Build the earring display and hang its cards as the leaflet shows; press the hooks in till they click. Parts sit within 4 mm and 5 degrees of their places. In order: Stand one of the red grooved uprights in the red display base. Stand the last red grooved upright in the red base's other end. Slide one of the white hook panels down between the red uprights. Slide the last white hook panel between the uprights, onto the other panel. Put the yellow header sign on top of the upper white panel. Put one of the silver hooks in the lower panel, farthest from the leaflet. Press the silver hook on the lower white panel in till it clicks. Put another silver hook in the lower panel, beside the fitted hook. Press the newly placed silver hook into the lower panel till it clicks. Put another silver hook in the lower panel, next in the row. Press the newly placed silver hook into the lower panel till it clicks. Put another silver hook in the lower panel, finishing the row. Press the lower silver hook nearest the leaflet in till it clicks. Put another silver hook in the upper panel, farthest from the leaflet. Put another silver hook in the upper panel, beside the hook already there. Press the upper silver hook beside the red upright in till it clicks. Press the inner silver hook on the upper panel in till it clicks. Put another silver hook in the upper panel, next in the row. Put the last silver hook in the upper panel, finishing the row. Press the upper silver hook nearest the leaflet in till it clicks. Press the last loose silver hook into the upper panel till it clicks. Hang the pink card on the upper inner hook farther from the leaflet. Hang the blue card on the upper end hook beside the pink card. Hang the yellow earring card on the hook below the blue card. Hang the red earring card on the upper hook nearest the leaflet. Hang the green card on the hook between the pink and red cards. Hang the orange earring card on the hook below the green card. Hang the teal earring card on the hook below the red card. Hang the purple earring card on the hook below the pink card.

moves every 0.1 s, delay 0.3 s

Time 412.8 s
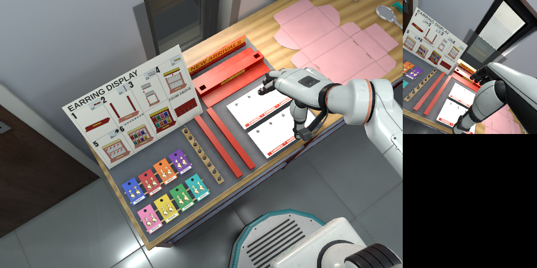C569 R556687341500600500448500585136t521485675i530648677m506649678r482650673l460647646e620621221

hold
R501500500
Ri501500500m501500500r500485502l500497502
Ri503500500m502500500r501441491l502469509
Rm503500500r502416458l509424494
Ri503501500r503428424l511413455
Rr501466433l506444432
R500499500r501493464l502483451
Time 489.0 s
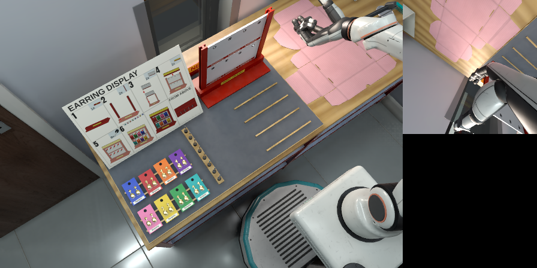C569 R587691441444501583501600500128t521492677i533641678m509642678r486557594l470555584e627607296

hold
R498500501501498499500t500501500i500498500m500498500
R496502504502494497500t500507500i500492500m500493500
R493504508504489494500t500511500i500488500m500488500
R490504512506486491500t500511500i500488500m500488500
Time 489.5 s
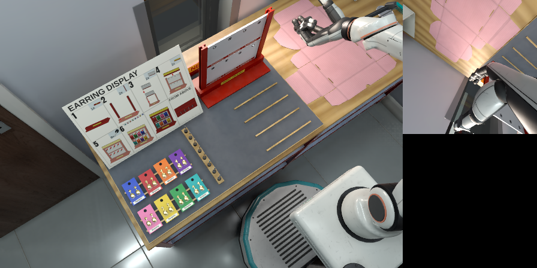C569 R587691442443501582502600500128t521492677i533641678m509642678r486557594l470555584e627607297

R487505515507483489500t500510500i500488500m500488500
R485505516508481488500t500510500i500488500m500488500
R485506517508481489500t500510500i501488500m500488500
R485506517508481489500t500510500i501488500m500488500
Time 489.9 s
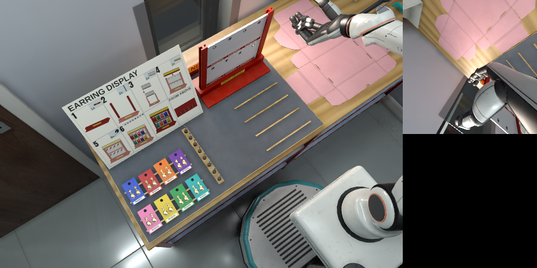C569 R582693445430502571512599508104t521503677i533628678m509629678r486557594l470555584e627609305

R484506517508481488500t500509500i500488500m500488500
R483506515508481488500t500509500i500488500m500488500
R482506514508481489500t500510500i500488500m500488500
R481507514509481489500t500510500i500488500m500488500
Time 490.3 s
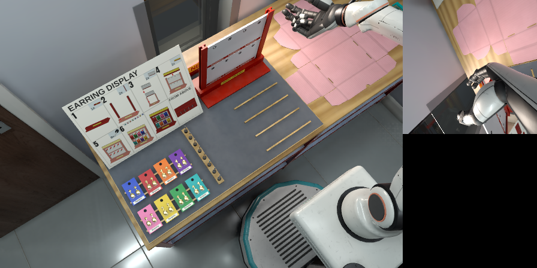C569 R574697452413509548524594526076t521515677i534612678m509614678r486557594l470555584e626615318

R480508513509481489500t500510500i500495500m500489500
R480508511509482489500t500511500i500495500m500495500
R479508509509482489500t500511500i500497500m500497500
R478509507509482489500t500506499i499494499m500496499r500500499l500500499
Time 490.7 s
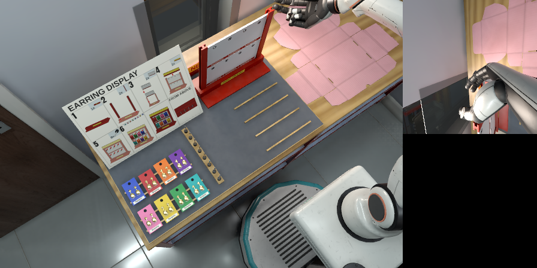C569 R565701457405521522529584545049t521527677i534597678m509599678r486557594l470555584e624623330

R478510506509481489500t500502500i500498500m500499500r499500500l500500501
R478511504509481489500t500503499i500499500m500499500l500500501
R478511503509482489500t501513497i500495499m500495498r500501497l500501498
R477511501509482489500t500502500i500501500m500501500r501500500l501500500
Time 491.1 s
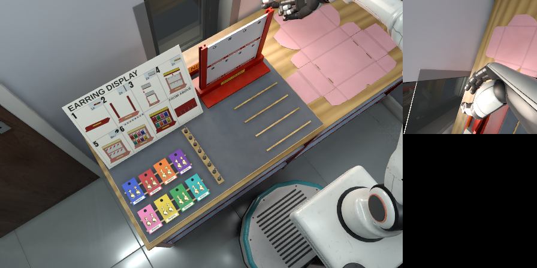C569 R556707460407536498527572564033t522538677i533592678m509593678r486557593l470555584e620631340

R476512499508481489500r500500501
R477513498508481489500
R476513497509481489500
R477512495509482489500
